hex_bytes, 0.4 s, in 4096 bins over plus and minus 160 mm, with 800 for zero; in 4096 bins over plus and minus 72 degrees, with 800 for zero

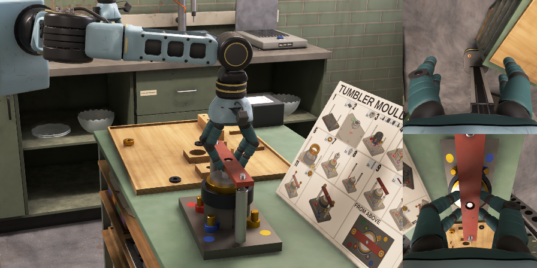R 59 424 1081, -1 100 0, -97 -1 -24, 27, tips 19 -21 130, 19 22 131, -19 22 130, -19 -21 130. L -295 329 1837, 0 100 0, 68 0 -73, 112, tips 19 66 131, 19 -66 131, -19 -66 131, -19 66 131. Base. Camera 576, 0 32 95, 100 -1 0

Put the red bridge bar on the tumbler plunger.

7FE80586A800800800E348008008008008008008008008008008008007FE7FC7FF800800800000800800800800800800800800800800800800800800800
